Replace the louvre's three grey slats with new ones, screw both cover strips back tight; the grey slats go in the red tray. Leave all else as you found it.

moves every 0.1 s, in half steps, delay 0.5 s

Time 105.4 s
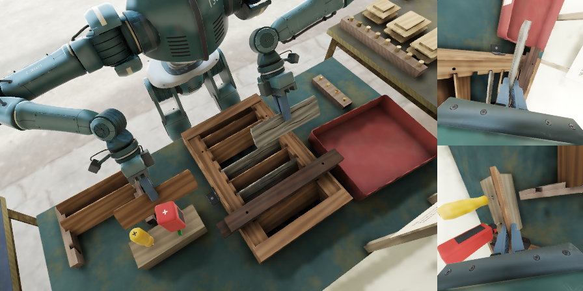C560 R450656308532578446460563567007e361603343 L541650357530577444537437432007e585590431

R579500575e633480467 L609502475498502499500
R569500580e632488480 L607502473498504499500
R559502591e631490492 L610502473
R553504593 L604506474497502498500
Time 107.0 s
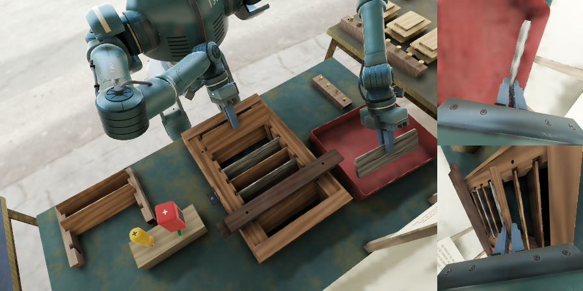C560 R498659361532578447460563567007e446593328 L608672341529574440532433433007e591605445

R502510494 L500502500500500500540
R505518486 L498504499500500500540
R506522485 L499506497500500500538
R507522486 L501506498
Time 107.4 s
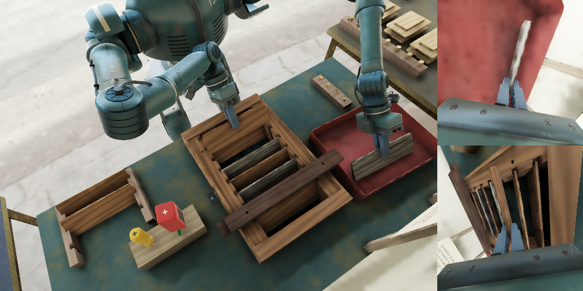C560 R498659361532578447460562567007e446593328 L607677341529574440532433433007e591606443

R508526484
R512528479
R514534476
R515540474
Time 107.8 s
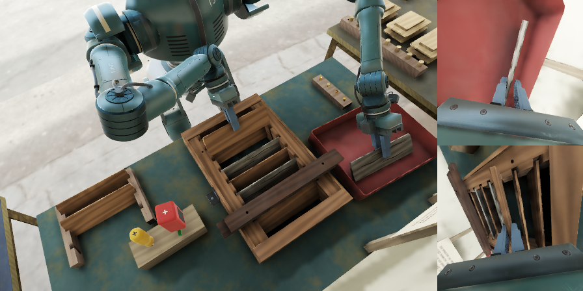C560 R499661359532578447460562567007e445594327 L607677341529574440532433433025e590607443

R514538476
R512530479
R508522484
R506516487
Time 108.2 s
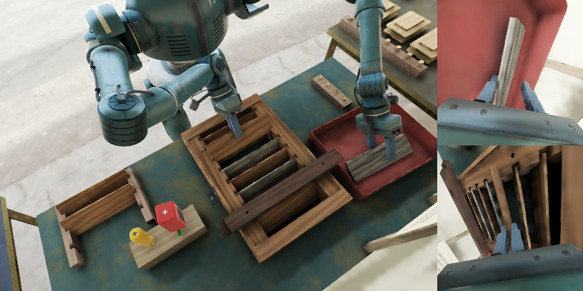C560 R501667355532578447460562567007e444598326 L607678341529574440532433433050e590607443

R503510492
hold
hold
hold
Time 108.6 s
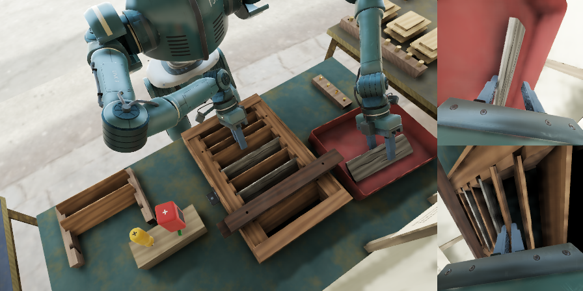C560 R504674350532578447460562567007e443602325 L607678341529574440532433433050e590607443

hold
R501502498499500502512
hold
hold
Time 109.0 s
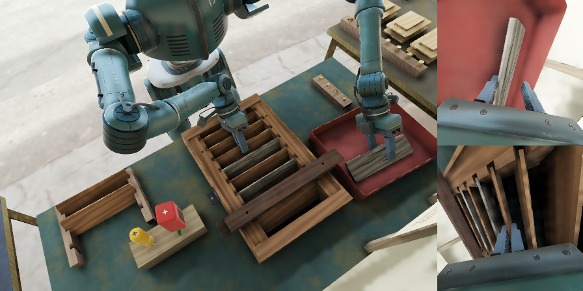C560 R505676349532578447460562567007e443603325 L607678341529574440532433433050e590607443

R499500502
hold
hold
hold
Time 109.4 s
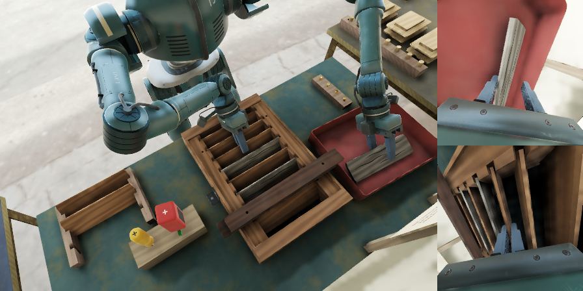C560 R505676349532578446460563567012e443603325 L607678341529574440532433433050e590607443

hold
R494480513 L494498513
R485460526 L488496525500500500474
R478448536 L485480533
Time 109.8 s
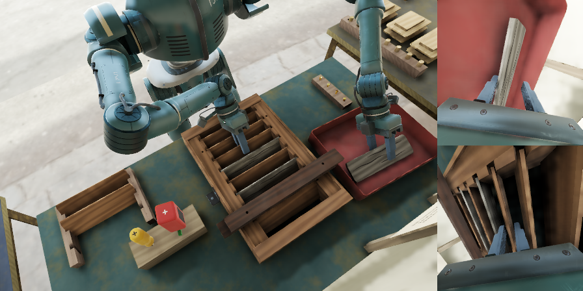C560 R505676349532578446460562567019e444603325 L607678341529574440532433433050e590607443

R477446535500500500505 L485462533
R474452514e482464498 L487440527
R470460484 L488424521500500500489
R459480446 L483416518
R449498418 L473420515e497468522
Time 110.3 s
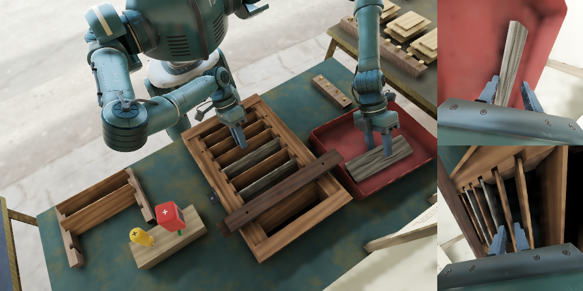C560 R502669354532578446460562567019e444599326 L605676345529574440532433433038e591607448

R443508406 L444446508502498501500
R440508404 L415470501503496502500
R435506408 L399492497
R428506413 L395496494502496501500
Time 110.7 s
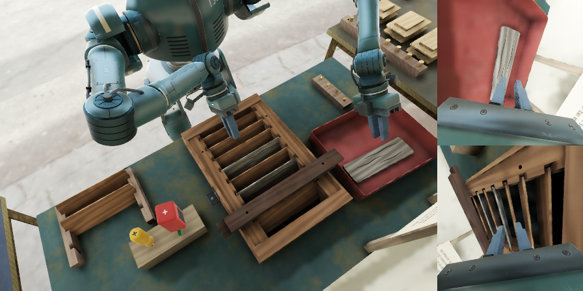C560 R495661351532578446459563567024e434593324 L602661350529574439532433433019e591602456

R421504420e364508534 L392502495502496501500e493484442
R414504427503502499500e369512547 L391502494503496502500
R410502437e369532559 L394500493504496501500
R405502448500500500500e374546572 L395500494502496501500
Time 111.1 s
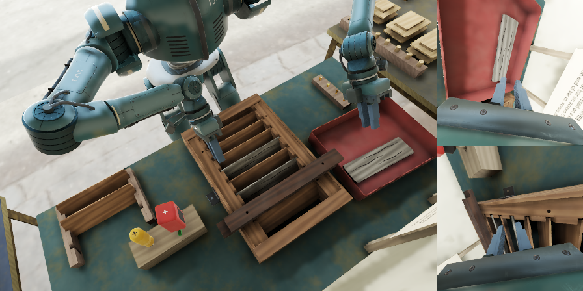C560 R483663331532578446459562567024e406594322 L586653351529575441534434433019e591598454

R397502457 L392502495502496501500
R395498466 L395502494503496502500
R391498475 L395504494503496502500
R389500485 L395510494502496501500
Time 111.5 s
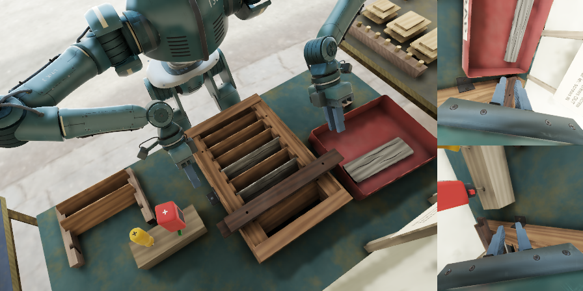C560 R465663315532579447460562568024e377598331 L563653350531577444536436432019e589594440

R389500497e432546630 L398520494502498501500
R387502503500500500500e448538634 L401534493
R387506510e461530636 L407544495
R389508514e478530630 L411552496
